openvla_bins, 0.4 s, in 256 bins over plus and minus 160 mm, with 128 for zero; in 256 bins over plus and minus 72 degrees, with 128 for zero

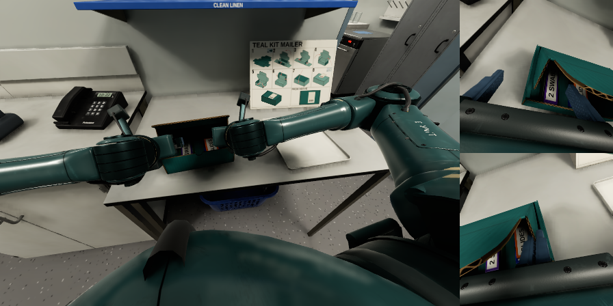R -8 -61 491, -20 -16 97, 98 -10 19, 2. L -201 -20 438, -18 -14 97, 96 -24 14, 110. Base. Head -17 46. Camera 415, 0 -69 -72

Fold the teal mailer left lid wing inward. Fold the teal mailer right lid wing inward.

128 128 128 128 128 128 0 98 122 114 125 151 155 255 128 128 128 128 128
